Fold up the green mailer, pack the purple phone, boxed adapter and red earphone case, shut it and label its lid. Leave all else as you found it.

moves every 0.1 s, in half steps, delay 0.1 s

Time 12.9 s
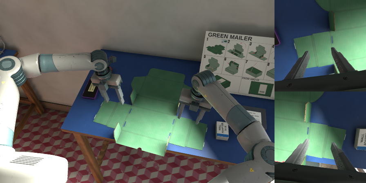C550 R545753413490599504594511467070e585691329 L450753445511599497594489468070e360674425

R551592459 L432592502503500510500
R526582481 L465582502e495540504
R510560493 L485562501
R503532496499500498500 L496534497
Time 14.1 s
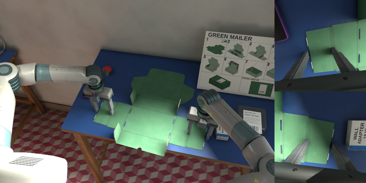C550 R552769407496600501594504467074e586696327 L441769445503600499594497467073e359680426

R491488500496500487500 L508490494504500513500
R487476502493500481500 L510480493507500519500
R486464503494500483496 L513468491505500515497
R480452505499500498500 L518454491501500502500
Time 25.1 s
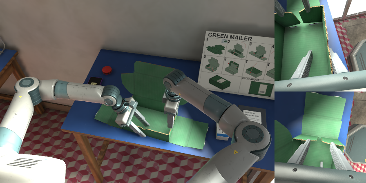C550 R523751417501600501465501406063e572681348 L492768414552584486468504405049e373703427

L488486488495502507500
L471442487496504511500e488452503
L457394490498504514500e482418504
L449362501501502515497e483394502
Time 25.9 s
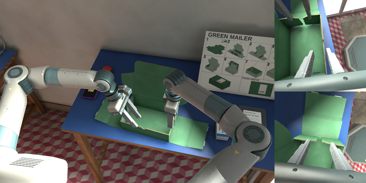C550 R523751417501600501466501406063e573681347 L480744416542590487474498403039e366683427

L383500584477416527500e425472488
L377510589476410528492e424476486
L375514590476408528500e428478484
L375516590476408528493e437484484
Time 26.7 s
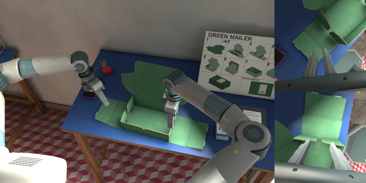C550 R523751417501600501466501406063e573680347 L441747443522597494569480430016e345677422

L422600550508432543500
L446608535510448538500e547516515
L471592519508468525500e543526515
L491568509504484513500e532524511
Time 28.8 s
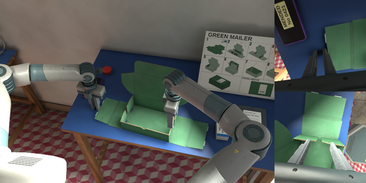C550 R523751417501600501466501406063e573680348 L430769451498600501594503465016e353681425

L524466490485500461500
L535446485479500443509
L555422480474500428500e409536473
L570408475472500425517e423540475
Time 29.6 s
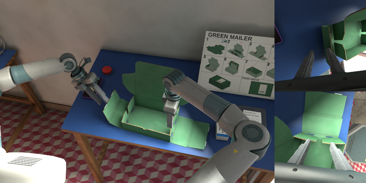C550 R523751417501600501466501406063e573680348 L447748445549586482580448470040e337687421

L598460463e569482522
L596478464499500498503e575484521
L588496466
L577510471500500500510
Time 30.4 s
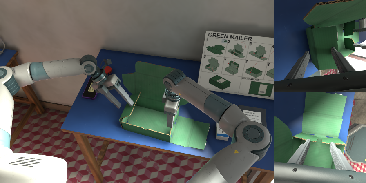C550 R523751417500600501466501406063e573681348 L472748435552583481578445471069e355687426

L524548490502500504500
L516540492511500526486
L509534496518500545500e598442510
L502532499520500555489e612428505
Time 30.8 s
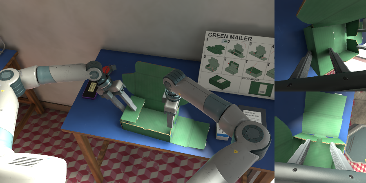C550 R523751417501600501466501406063e573681348 L475755434545588484583452470054e363686427

L495532503519500553500
R499510494 L491532504518500545490
R487482491 L488528503512500530491
R471452490501494502490 L488528503511500519500
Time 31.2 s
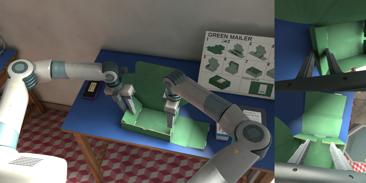C550 R523751417500600500466500406064e572680348 L474760435520598493592478466034e378678427

R454444498515470508500 L490532503531498518500
R446452509530440512488 L489536501557496521496
R443478515541420516500e531520463 L492534497577494511500
R443494519546410517489e531536463 L496526497578496495490
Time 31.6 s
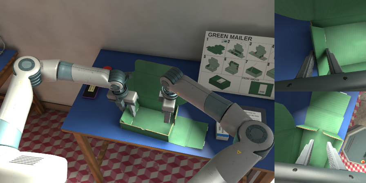C550 R516744417495599509484509402041e573678346 L473763435511599512594494465036e383674426

R439498525546408517500e531546463 L495516498556498488500
R435500525546408517489e529552464 L493510499528500489490
R436498525546408517500 L491506500509500496490
R439496521546408517490 L487504502502500499490
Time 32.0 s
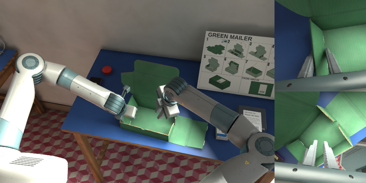C550 R506744421476593527532534412019e579684340 L472765435515590541594500466032e387669425

R439496525546408517500 L487504502500500500490
R439496534545410514492 L487502502500500500490
R439500561538418506500 L489500501500500500490
R434502584533428499500 L493500499500500500490
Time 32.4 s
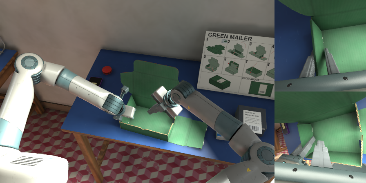C550 R496744427450581530568558455000e580696339 L471766436515590542594500466024e385669425

R411502591521450498500 L496500500500500500490
R390502581e415508604 L497500499500500500490
R389512559503490501500 L497498499500500500490
R405522542 L499498498500500500491
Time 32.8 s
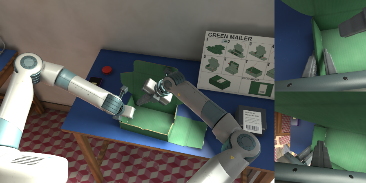C550 R480745441444579525576561476000e567699355 L470766436516590542594500466017e385669425

R440522523 L499498498500500500492
R470514511 L501498497500500500492
L499498498501502502493
L499498498501502502494
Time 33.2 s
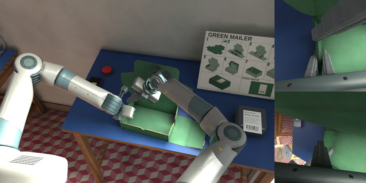C550 R473748444444579525575561476000e562700359 L470766436516590541594499466011e385669425

L499498498500500500495
L499498498500500500495
L499498498500500500495
hold
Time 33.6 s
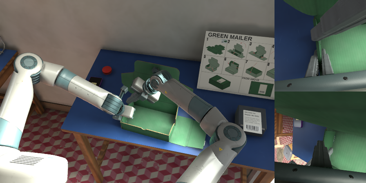C550 R473748444444579525575561476000e562700360 L470766436515590541594500465008e385669425

R498496496 L496498497
hold
hold
hold
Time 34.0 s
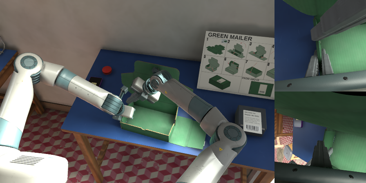C550 R473747444444579525575561476000e562700359 L470766436515590542594500465008e385669425

hold
R499508498 L499498498500500500507
R501518497
R501528497 L499500498500500500507
R503530496
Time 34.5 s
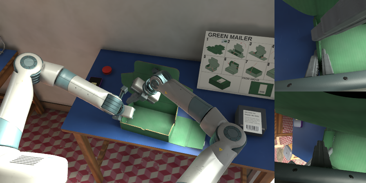C550 R473749444444579525575561476000e562701359 L470766436515590541594500465009e385669425

R504536498 L499502498500500500507
R505544497
R505544497
R505544497
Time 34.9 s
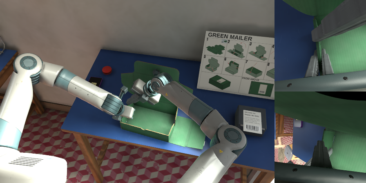C550 R472749444442577526574563477000e563703358 L470766436515590542594500465009e385669425

hold
hold
R503542496496500493500
hold
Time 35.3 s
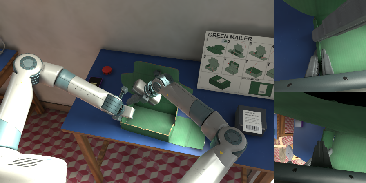C550 R473750444441576526573564477000e563704358 L470766436515590542594500465009e385670425

hold
hold
hold
hold
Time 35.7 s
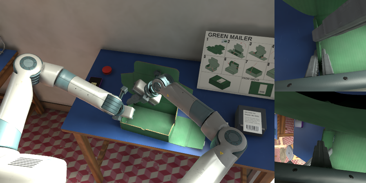C550 R473750444441576527573565477000e563704358 L470766436515590542594500465009e385670425

R503544496 L499502498498500501508
R505546497
R505548497
hold
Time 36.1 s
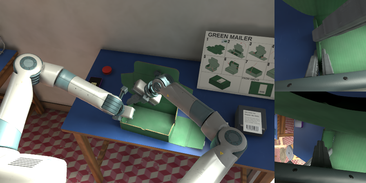C550 R473750444441576527573565477000e563704358 L470766436515590542594500465009e385670425

R505550497
hold
hold
hold
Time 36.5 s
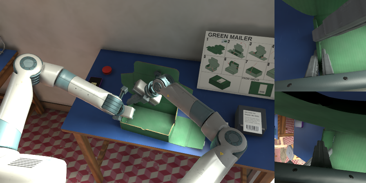C550 R473750444440576527572565477000e563705358 L470766436515590542594500465009e385670425

hold
hold
L500500500499500498500
hold
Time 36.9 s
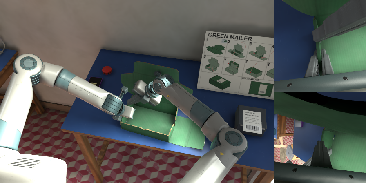C550 R473750444441576527573565478000e563705358 L470766436515590541594501465009e385670425

L500500500499500498508
hold
hold
hold
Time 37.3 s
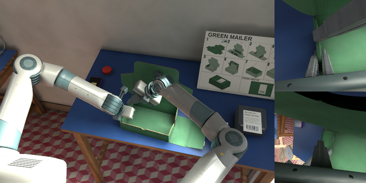C550 R473750444441576527573565478000e563705358 L470766436515590541594500465009e385670425

hold
R498548496
hold
hold
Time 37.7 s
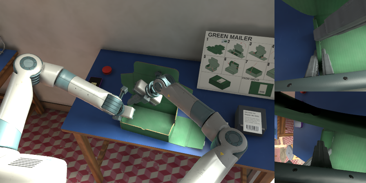C550 R473750444441576526573565477000e563705358 L470766436515590541594500465009e385670425

R498546496 L500500500500500500500
hold
hold
hold
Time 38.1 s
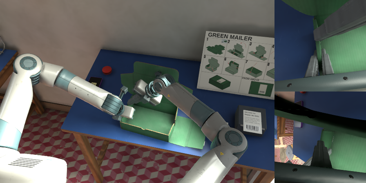C550 R473750444441576526573565477000e563704358 L470766436515590541594500465009e385670425

hold
hold
hold
hold
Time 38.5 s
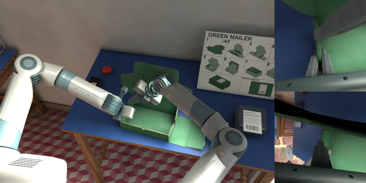C550 R474750444441576526573564477000e563705358 L470766436515590541594500465009e385670425

hold
hold
hold
hold
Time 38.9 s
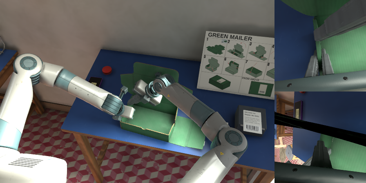C550 R474751444441576526573564477000e563704358 L470766436515590541594500465009e385670425

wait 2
R498546496 L500502500
R498550496
R499552494 L500504500
R499556494
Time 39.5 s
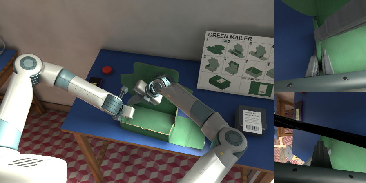C550 R474751444441576526573564477000e563705358 L470766436515590541594500465009e385670425

R501560493 L500506500
R501562493
hold
hold
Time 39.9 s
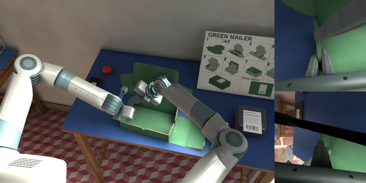C550 R474751444440575527572566477000e564705357 L470766436515590541594500465009e385670425

R499546494 L500506500500500500490
R497528495
R496512495
R494496496
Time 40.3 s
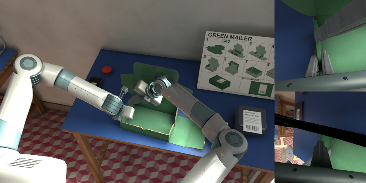C550 R474751444441576527573565477000e563705358 L470766436515590541594500465009e385670425

R494494496
hold
R496506495
R500520496
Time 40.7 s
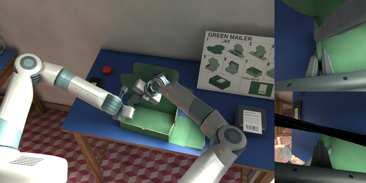C550 R473750444443578525575562476000e562703359 L470766436515590541594500465009e385670425

R502534495
R505544496
R505546496
hold
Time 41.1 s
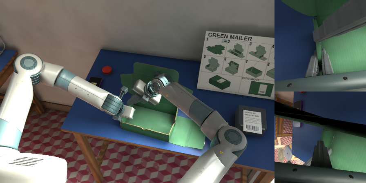C550 R473750444442577527574563477000e563704358 L470766436515590542594500465009e385670425

hold
hold
R505548496 L500506500500500500507
R505550496
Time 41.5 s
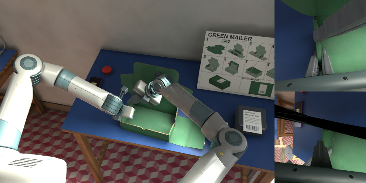C550 R473750444441576527573565477000e563705358 L470766436515590542594500465009e385670425

R505552496
R505554496e492510506
Re494504505
hold
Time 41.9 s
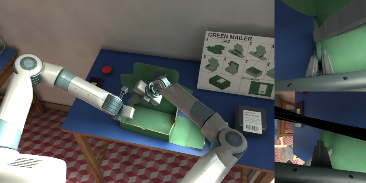C550 R473750444440576527572565477000e563705357 L470766436515590542594500465009e385670425

hold
hold
L501502502
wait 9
L501502502500500500510
L501502502500500500504
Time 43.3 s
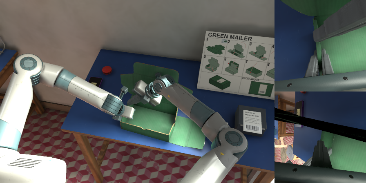C550 R473750444440575527572565477000e563704357 L470766436515590542594500465009e385670425

hold
hold
L498500501500500500507
hold
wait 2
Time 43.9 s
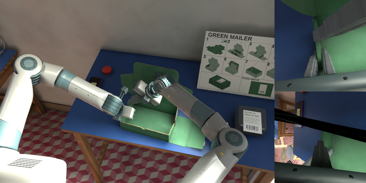C550 R473750444440575527572565477000e563704357 L470766436515590542594500465013e385670425

hold
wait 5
L502502504
L502504504
hold
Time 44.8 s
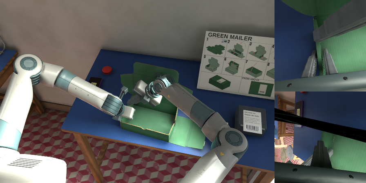C550 R473750444440575527572565477000e563704357 L470766436515590542594501465020e385670425

hold
L499502503
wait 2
R506538495
R506524495
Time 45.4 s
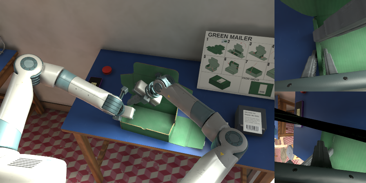C550 R473750444440575527572565477000e563704357 L470767436515590542594501465020e385670425

R508508494
R508492494
R510476493
R508464494
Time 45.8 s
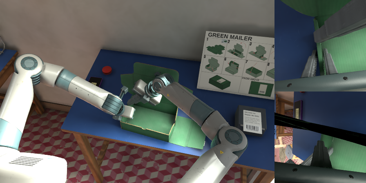C550 R473750443442577525574563476000e563703358 L470767437515590542594500465020e385670425

R502464495
L498498496499500498500
R498492496
hold
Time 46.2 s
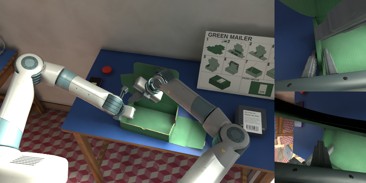C550 R475745443444579525575562476000e564699358 L470767437515590542594500465020e385670425

hold
hold
R542490477500500496510 L500500496500500500490
R587482455499502489520 L500500496500500500480
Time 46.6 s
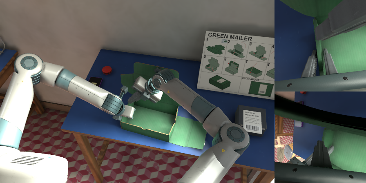C550 R476745442444579525575561476010e564699357 L470767437516590541594500465015e385670425

R625476437500502487500e572470420 L502498495
R634480428501502484500 L504498494
R637488426496500482500
R637496426490500480500 L499498498
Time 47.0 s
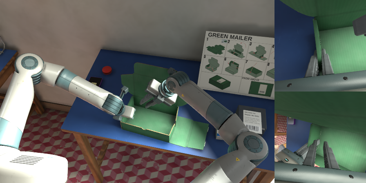C550 R494742433450583526579556475020e574695347 L471767436515590541594500465009e385670425

R638502428485500478500
R638506428485500478497
R639510425484500477500e534480434 Le500504500
R641512424484500477500e533482435 L499498498
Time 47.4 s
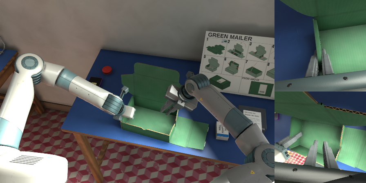C550 R517743422460589520585545472017e582692334 L471767436515590541594500465009e385670425

R641512424484502477500e528482439
R640512427484502477500e525484441
R636516429484502477500
R634524432484500477500
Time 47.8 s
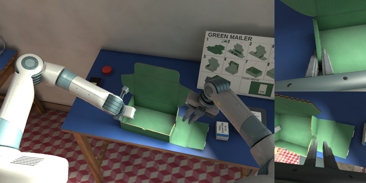C550 R544745408473596512590529467017e589688320 L471767436515590541594500465009e385670425

R625548445484500468500
R613576458482500460500
R587600473483500457500
R562606485486500462500
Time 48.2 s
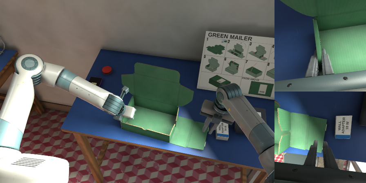C550 R563756401492600503593508465017e590690316 L471767436515590541594500465009e385670425

R532590493490500476500e490520529
R510566497496500487500e492516524
R500536500e495510513 Le504504503
hold
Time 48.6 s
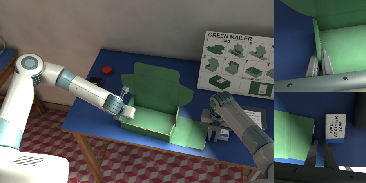C550 R567768400503600499594497465017e589692319 L471767436515590541594500465009e385670425

hold
hold
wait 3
R496496500 L496496497
L496494495
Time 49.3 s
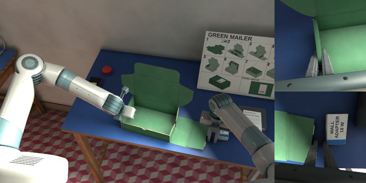C550 R567769400503600499594497465017e589693319 L471767436515590541594500465009e385670425

hold
L496496497
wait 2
R490498498
R483496497501500502500
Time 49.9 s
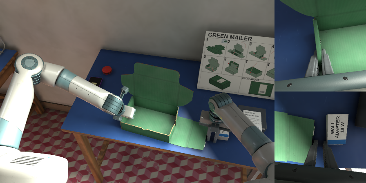C550 R567769400503600499594497465017e589693319 L471766436515590541594500465009e385670425

R481492498504500507500
R480482501507500519500
R476464505514500538500
R464444509521500557508
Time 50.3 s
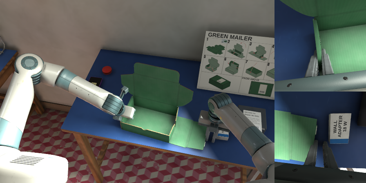C550 R564768400497600501594503465016e590693317 L470767436515590541594500465009e385670425

R448422517526500572500
R431408523528500575515
R421404530523500560500
R416408532516500537509
